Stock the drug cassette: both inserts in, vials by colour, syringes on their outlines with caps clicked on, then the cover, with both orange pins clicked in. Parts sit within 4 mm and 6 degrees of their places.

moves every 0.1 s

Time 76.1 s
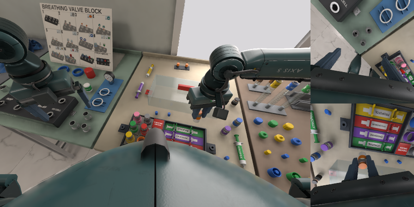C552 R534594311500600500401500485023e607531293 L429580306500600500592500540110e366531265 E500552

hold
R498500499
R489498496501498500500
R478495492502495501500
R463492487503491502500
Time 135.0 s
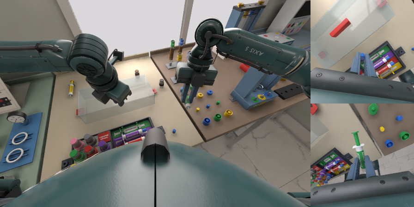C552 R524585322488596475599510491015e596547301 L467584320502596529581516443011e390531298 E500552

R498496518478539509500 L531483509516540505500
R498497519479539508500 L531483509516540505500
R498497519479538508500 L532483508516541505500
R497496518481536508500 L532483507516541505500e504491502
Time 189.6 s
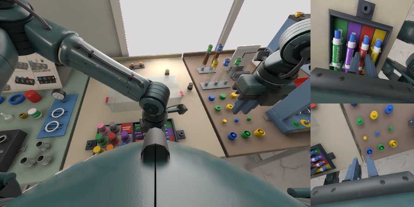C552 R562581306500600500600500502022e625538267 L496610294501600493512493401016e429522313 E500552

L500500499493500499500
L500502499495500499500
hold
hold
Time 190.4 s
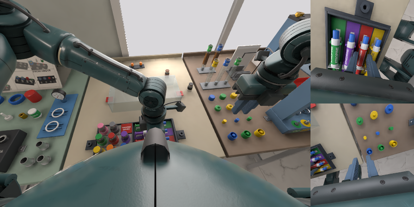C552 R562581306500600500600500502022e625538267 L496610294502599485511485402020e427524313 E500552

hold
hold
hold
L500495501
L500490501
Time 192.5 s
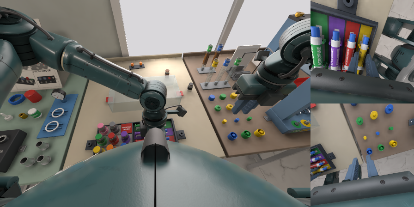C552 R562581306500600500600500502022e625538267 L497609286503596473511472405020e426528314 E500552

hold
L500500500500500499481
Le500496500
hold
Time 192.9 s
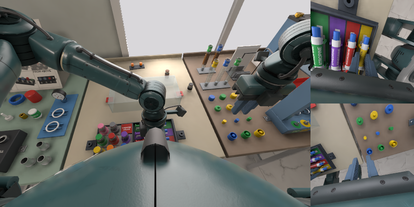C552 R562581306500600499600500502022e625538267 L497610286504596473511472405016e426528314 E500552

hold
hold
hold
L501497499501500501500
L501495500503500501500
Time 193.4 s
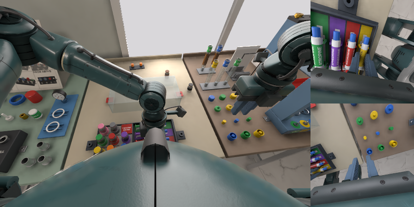C552 R562582306500600499600500502022e625538266 L497610286503596473511473404015e427527314 E500552

L500495500508500501500
L500497500513500501500
L500498500514500501500
L501498501512500501500
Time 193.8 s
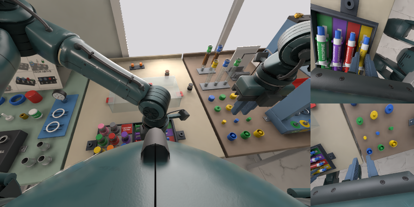C552 R562581306500600500600500502022e625538267 L497609286502599486511486402015e431521313 E500552

L500499501507500501500
hold
L500500500
hold
hold
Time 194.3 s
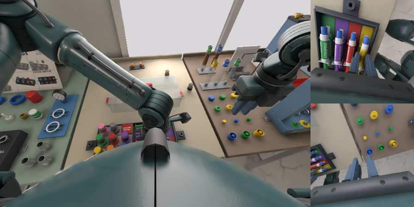C552 R562581306500600500600500502022e625538267 L497608286501600495511495401015e433519313 E500552

L500502500498500500500
L500503500497500500500
L500503500497500500500
L500503499
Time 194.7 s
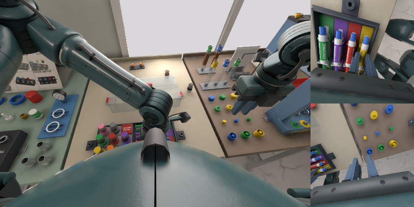C552 R562581306500600500600500502022e625538267 L497609286501600491511491401015e433521313 E500552

L500503499
L500503500
hold
hold
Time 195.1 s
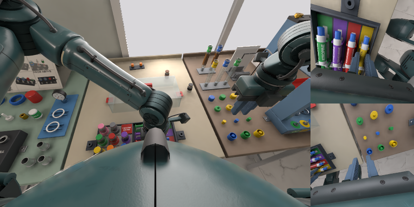C552 R562582306500600500600500502022e625538267 L497610286501600491511491401015e433522313 E500552

hold
L500500500499500500510
L500500500499500500504
L500500500
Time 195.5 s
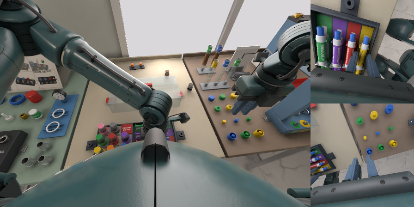C552 R562581306500600500600500502022e625538267 L497611286501600490511490401025e433522314 E500552

hold
hold
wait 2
L500495500
L500491501
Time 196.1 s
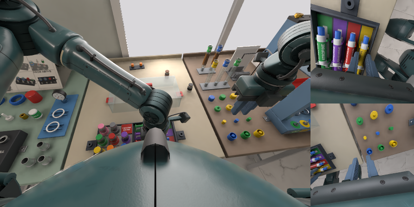C552 R562582306500600500600500502022e625538267 L497609286501600490511490401019e432522313 E500552

L500489503501500500500
L499490505
L498493512503500500500
L497497520505500500500e496492497
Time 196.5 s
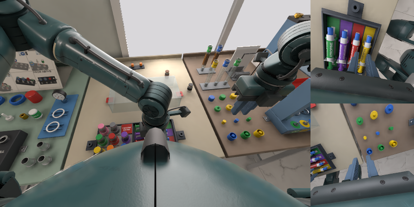C552 R562581306500600500600500502022e625538267 L496606290501600494511494401019e430519313 E500552

L497500525506500501500
L497500525506499501500
L497500523506499501500
L497500519505500500500
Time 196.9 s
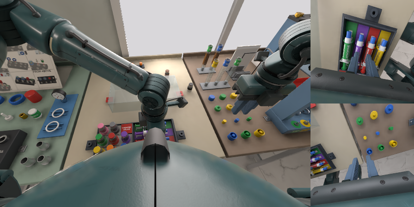C552 R562581306500600500600500502022e625538267 L495605300500600502512502401019e429516312 E500552

L498500511503500500500
L499500504
hold
hold
L501504499
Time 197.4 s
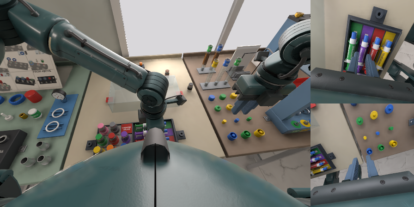C552 R562581306500600500600500502022e625538267 L495605302500600504512504401019e429516312 E500552

L501507499500501500500
L501508499
L500508500
L500508500
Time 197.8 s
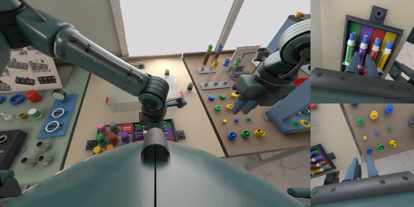C552 R562581306500600500600500502022e625538267 L495608302500600504511504401019e430518312 E500552

L500507501
L500505500
hold
hold
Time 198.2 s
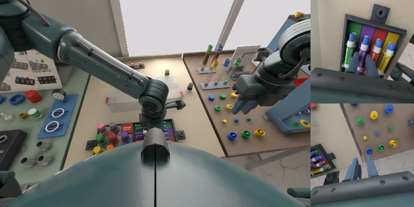C552 R562581306500600500600500502022e625538267 L495610302500600504511504401020e430519313 E500552

L500499499500500500481
hold
hold
L500500499
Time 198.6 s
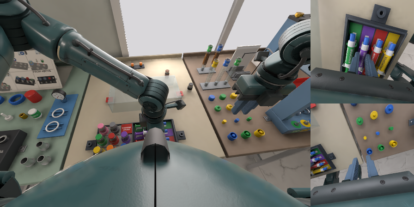C552 R562581306500600500600500502022e625538267 L495610302500600504511504401016e430519313 E500552

hold
hold
L500497499499500500500
L500494499497500500500
L500494499495500500500
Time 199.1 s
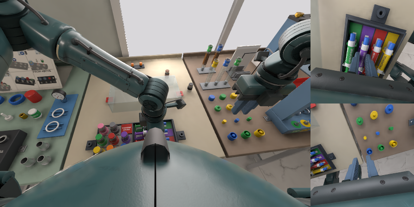C552 R562581306500600500600500502022e625538267 L495609302500600502511502401016e429519313 E500552

L499497500494499499500e494501499
L500499500495500499500
hold
L500500500
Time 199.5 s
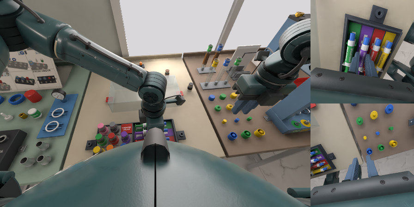C552 R562581306500600500600500502022e625538267 L495608302501600496511496401016e428519312 E500552

hold
L500500500501500500500
L500500501505500501500
L500500501509500501500
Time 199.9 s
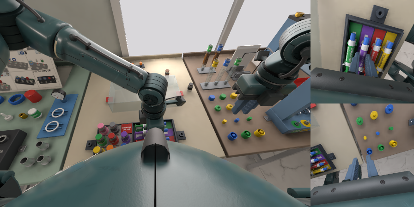C552 R562581306500600500600500502022e625538267 L495608302500600501511501401016e429518312 E500552

L500500501513500501500
L500499501516500502500
L501499501516500502500
L501500500516499502500
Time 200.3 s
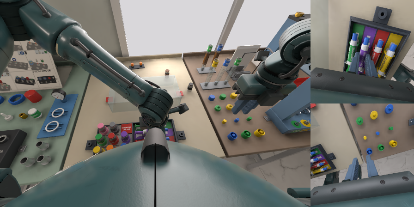C552 R562581306500600500600500502022e625538267 L495608302498598520511520403016e436514312 E500552

L500500500514499502500
L500499500511500501500
hold
hold
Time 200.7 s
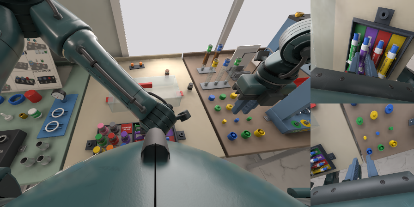C552 R562581306500600500600500502022e625538267 L495608302497594535511535407016e442512311 E500552

hold
L500502501
L500504501e504498499
L500504500e505499499
L500503500e503502500
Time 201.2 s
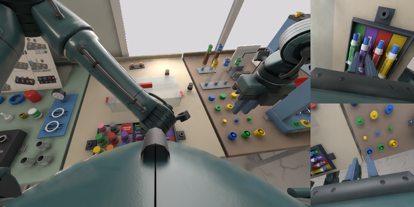C552 R562581306500600500600500502022e625538267 L495609302497594535511535407016e443512311 E500552

L500504500
L500503501
L500502501
L500501501
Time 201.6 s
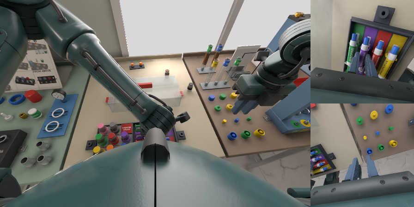C552 R562581306500600500600500502022e625538267 L495610302497594534511534407016e443513311 E500552

hold
hold
L500500501501500501510
L500500501501500501504
L500500501500500500500
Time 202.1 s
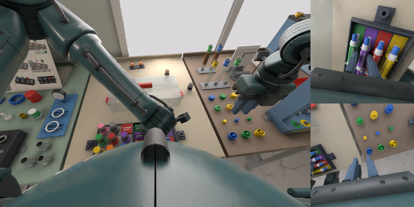C552 R562581306500600500600500502022e625538267 L495610302496594535510535407021e444513311 E500552

hold
hold
hold
hold
L500495498
